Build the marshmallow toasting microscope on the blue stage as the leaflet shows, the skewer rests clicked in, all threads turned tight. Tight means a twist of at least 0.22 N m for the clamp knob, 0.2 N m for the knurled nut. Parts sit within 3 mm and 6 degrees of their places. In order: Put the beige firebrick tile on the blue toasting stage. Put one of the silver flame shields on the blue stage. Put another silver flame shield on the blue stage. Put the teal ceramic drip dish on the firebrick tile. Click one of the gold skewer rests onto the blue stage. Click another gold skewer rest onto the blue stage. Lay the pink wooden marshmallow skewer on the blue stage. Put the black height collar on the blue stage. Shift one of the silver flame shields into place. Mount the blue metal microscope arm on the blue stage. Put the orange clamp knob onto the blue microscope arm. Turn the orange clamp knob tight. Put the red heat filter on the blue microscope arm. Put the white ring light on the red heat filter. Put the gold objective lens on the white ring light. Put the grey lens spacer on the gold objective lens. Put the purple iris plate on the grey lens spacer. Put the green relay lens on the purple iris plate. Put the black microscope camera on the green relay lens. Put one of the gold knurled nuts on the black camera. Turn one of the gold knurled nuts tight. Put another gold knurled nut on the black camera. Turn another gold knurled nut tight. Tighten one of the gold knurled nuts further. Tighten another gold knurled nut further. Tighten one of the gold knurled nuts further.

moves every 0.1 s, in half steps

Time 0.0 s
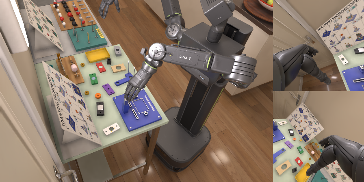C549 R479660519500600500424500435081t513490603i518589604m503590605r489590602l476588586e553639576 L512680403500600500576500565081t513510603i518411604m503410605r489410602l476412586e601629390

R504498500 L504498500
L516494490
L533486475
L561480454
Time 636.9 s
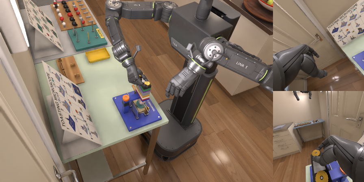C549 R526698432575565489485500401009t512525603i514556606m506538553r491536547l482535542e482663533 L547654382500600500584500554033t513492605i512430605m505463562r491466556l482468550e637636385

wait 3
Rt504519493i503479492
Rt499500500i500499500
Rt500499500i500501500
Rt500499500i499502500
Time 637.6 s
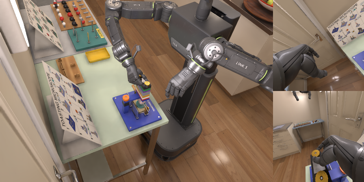C549 R526698432575565488485500401012t513523604i514558606m506538553r491536547l482535542e482662533 L547654382500600500584500554033t513492605i512430605m505463562r491466556l482468550e637636385

Rt500499500i500502500
Rt500498500i500502500
Rt499491500i500506499m500499503r500500502l500499503
Rt499490501i500504500m500500505r500499503l500499502
Rt498490501i499503500m500500505r500498506l501498505
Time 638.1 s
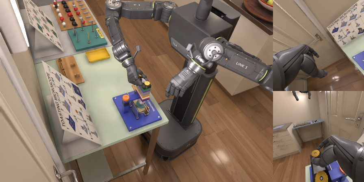C549 R526698432575565488484500401020t514517604i513563605m506537555r491535548l481534544e482662533 L547654381500600500584500554033t513492605i512430605m505463562r491466556l482468550e637636385

Rt497493501m499500505r500500504l500499502
R501484503t498497500m499499504r500500503
R501460503t499501500m500499504r500500502l500500501e501476503
R491438518t500503500m500500502e501466517
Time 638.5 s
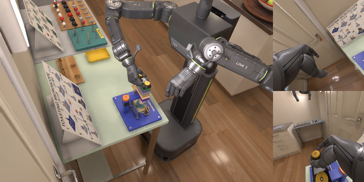C549 R526696432575565488484500401026t512512604i513564606m505536561r491534553l481533547e482661533 L547654382500600500584500554033t513492605i512430605m505463562r491466556l482468550e637636385

R472428544r500500502
R454428573l501500501
R439436594t500501500l501500501
R435448599l500500501
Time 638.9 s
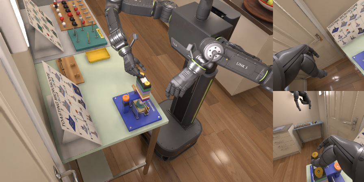C549 R520686440575565488484500401023t512514605i513564606m505537562r491534555l482533548e482657544 L547654381500600500584500554033t513492605i512430605m505463562r491466556l482468550e637636385

R442464589l500500501e509504586
R457478565r500499501l500500501
R476488539
hold
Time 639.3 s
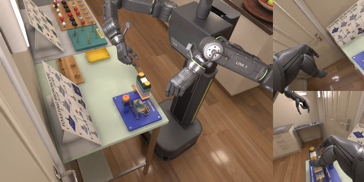C549 R512681452575565488484500401023t512515605i513564606m505537562r491534556l482533549e483658555 L547654382500600500584500554033t513492605i512430605m505463562r491466556l482468550e637636385

hold
hold
hold
hold
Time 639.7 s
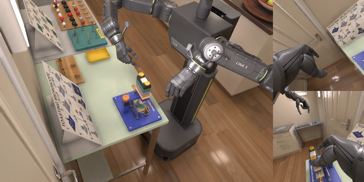C549 R512681453575565488484500401023t512515605i513564606m505537562r491533556l482533549e483658556 L547654382500600500584500554033t513492605i512430605m505463562r491466556l482467550e637636385

hold
hold
hold
hold
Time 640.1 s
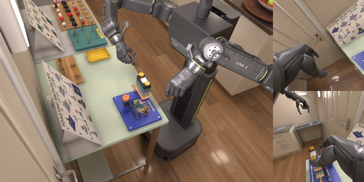C549 R512681453575565488484500401023t512515605i513564606m505537562r491533556l482533549e483658556 L547654382500600500584500554033t513492605i512430605m505463562r491466556l482467550e637636385

done
